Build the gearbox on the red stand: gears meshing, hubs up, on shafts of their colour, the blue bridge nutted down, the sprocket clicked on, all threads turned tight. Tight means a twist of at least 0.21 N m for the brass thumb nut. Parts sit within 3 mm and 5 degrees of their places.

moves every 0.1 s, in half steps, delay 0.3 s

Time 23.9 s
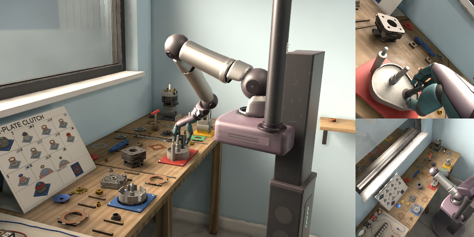C515 R508637657495600503402495521031t515524624i521570625m504570625r487567621l472570610e501523607

R502498499t500498500i500501500m500501500r500502500l500502500
R502488499i500502500m500502500r500503500l500503500
R502472499t500498500
R502446499e504462478
R501426497e508446467
R498424488e507444458
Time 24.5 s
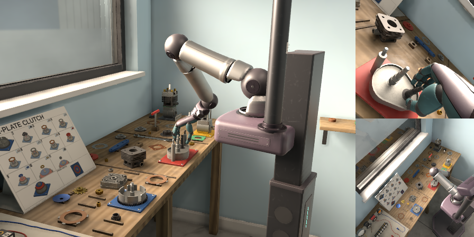C515 R508636657495600503402495521034t515522624i521571625m504572625r487572621l473575610e501522607

R491436471501502502500
R480458436505502506500
R468476399510504511500
R459494373515504517500e487470405
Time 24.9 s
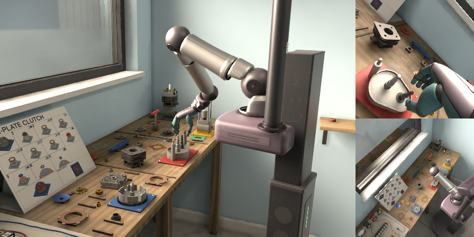C515 R507626657495600503402495521036t515522624i521572625m504572625r487573621l473575610e502514602

R457504360516506521500e480488402
R456510356514506527500e475506409
R457510358510506528500e476516415
R458510359504506529500e475524421
